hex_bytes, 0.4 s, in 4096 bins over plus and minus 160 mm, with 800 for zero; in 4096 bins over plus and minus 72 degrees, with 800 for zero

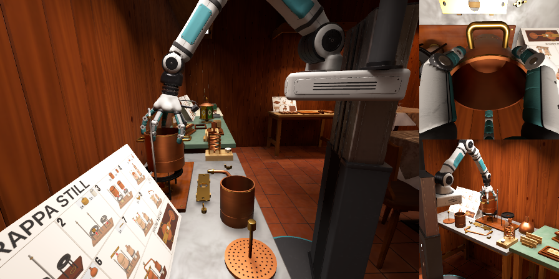R -173 168 695, -19 98 -5, -78 -18 -59, 137, tips 0 -77 148, 72 -24 147, 46 61 147, -46 62 147, -71 -24 147. Base. Camera 425, 0 26 96, 100 2 0

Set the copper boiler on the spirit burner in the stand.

794887833800800800399800800800800800800800800800800800800800800800800800800
